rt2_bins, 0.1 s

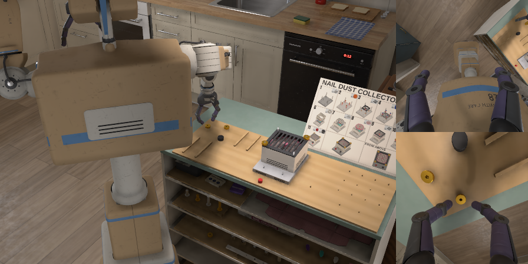R 449 -393 53, -1 1 -100, -24 97 1, 37, tips 0 -27 146, 0 27 146. L 275 72 559, 0 0 -100, 0 -100 0, 126, tips 0 75 146, 0 -74 147. Base. Camera -1206 6 1148, 81 -17 -56, -22 -97 -2

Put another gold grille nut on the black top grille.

0 128 128 123 128 128 116 180 128 128 128 128 128 128 128 128 128 128 128 128 0 128 128 128 128 128 128 128 128 128
